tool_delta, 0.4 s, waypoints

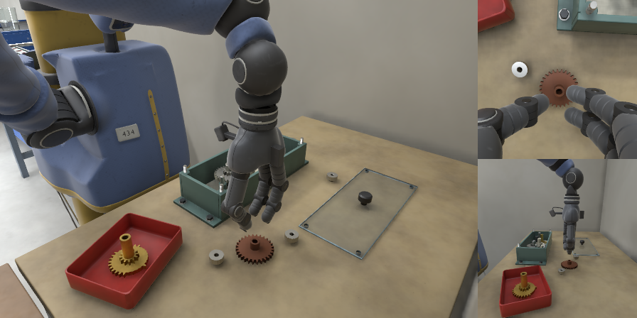R 28 375 474, -1 100 0, 67 0 74, 20, tips 0 -22 177, 15 20 178, -15 20 178. Base. Camera 1283, 0 48 88, 100 0 0

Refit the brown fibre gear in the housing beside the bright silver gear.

R496500542500499499501t500500500i500500500m500500500 B500500500
